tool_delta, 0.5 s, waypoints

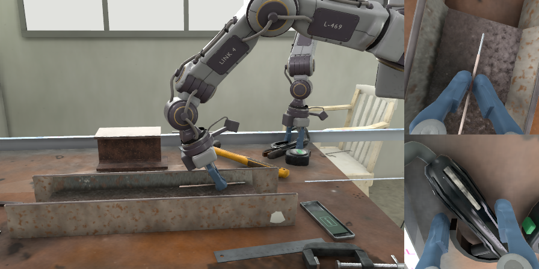R 296 397 1144, -7 100 -3, 37 0 -93, 51. L 40 352 750, 47 88 4, 9 0 -100, 2. Base. Camera 423, 0 31 95, 100 0 0

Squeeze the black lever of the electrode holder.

R500499500500501499490 L492501513501499499498 B500500500
